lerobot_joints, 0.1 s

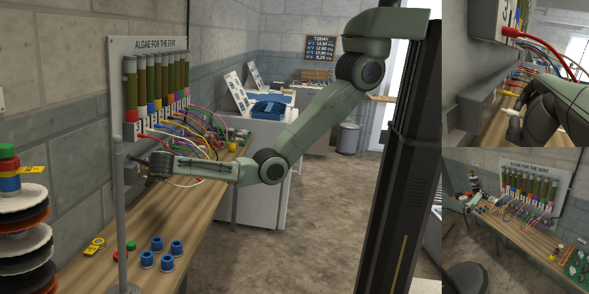R joints -27 36 64 -62 -100 116, 734 94 876, 46 -31 -83, -8 -95 31, 3, tips 23 39 129, 25 67 131, 8 54 76, -14 52 67. Torso joints 593. Camera 252 1183 1400, 20 -93 -31, -97 -23 5
{"j1.pos": -27.4, "j2.pos": 35.5, "j3.pos": 64.5, "j4.pos": -62.3, "j5.pos": -100.2, "j6.pos": 115.8, "grip.pos": 2, "thumb_x.pos": 22.7, "thumb_y.pos": 39.0, "thumb_z.pos": 128.6, "index_x.pos": 24.8, "index_y.pos": 67.5, "index_z.pos": 131.2, "middle_x.pos": 8.1, "middle_y.pos": 53.9, "middle_z.pos": 75.7, "ring_x.pos": -13.5, "ring_y.pos": 51.8, "ring_z.pos": 66.7, "t1.pos": 592.6}

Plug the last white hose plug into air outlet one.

{"j1.pos": -27.1, "j2.pos": 36.4, "j3.pos": 63.0, "j4.pos": -62.3, "j5.pos": -100.2, "j6.pos": 115.4, "grip.pos": 0, "thumb_x.pos": 24.0, "thumb_y.pos": 44.2, "thumb_z.pos": 126.6, "index_x.pos": 25.6, "index_y.pos": 62.3, "index_z.pos": 128.9, "middle_x.pos": 8.1, "middle_y.pos": 53.9, "middle_z.pos": 75.6, "ring_x.pos": -13.6, "ring_y.pos": 51.9, "ring_z.pos": 66.6, "t1.pos": 592.6}
